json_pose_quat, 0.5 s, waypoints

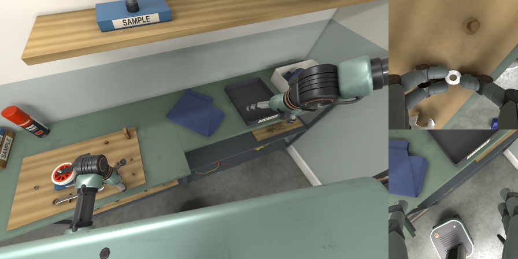R 418 -340 1127, 40 -12 -91, -43 -90 -7, 126, tips 0 -75 146, 12 74 147, -12 74 147. L 355 293 830, 0 0 -100, -78 -62 0, 13, tips 0 17 129, 12 -14 130, -12 -14 130. Base. Camera 120 -13 1574, 52 -9 -85, -17 -99 0
{"right": {"position": [0.418, -0.340, 1.127], "rotation": [0.011, 0.952, -0.223, 0.210], "gripper": 0.126, "thumb": [0.000, -0.075, 0.146], "index": [0.012, 0.074, 0.147], "middle": [-0.012, 0.074, 0.147]}, "left": {"position": [0.355, 0.293, 0.830], "rotation": [0.000, -0.901, 0.434, -0.002], "gripper": 0.013, "thumb": [0.000, 0.017, 0.129], "index": [0.012, -0.014, 0.130], "middle": [-0.012, -0.014, 0.130]}, "base": [0.000, 0.000, 0.000]}

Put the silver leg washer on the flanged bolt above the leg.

{"left": {"position": [0.355, 0.292, 0.837], "gripper": 0.000, "thumb": [0.000, 0.014, 0.128], "index": [0.012, -0.011, 0.130], "middle": [-0.012, -0.011, 0.129]}}
